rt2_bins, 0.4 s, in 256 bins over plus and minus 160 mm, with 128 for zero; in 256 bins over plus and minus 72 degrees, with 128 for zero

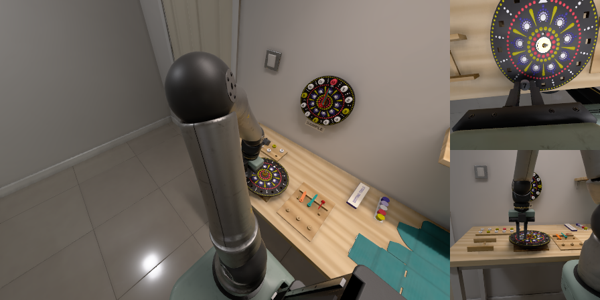R 258 -264 75, 0 -1 -100, -100 0 0, 20. Base. Camera -7 98 672, 53 -46 -72, -66 -76 0

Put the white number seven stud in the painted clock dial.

0 128 130 122 128 128 128 254 128 128 128
